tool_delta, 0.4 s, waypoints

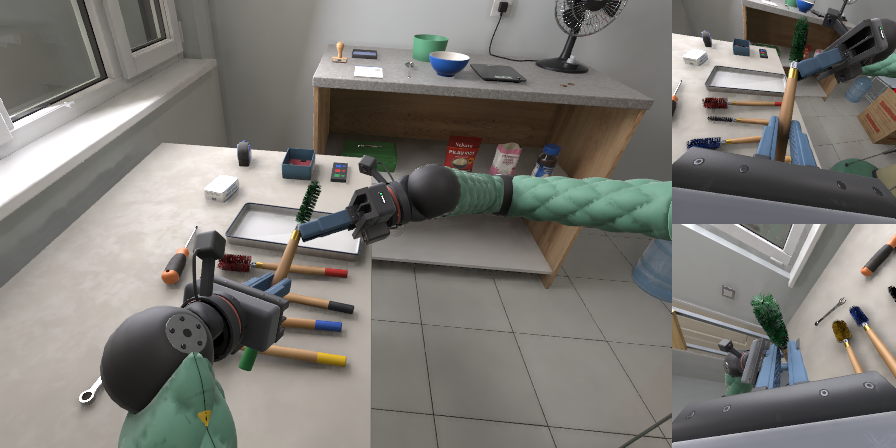R -26 336 437, -93 17 -34, -8 79 60, 11. L -68 377 366, 34 42 84, 93 0 -38, 17. Camera 577, 3 59 81, 100 -4 0

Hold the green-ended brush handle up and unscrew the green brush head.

R502505501536500469489 L499500500499500500483
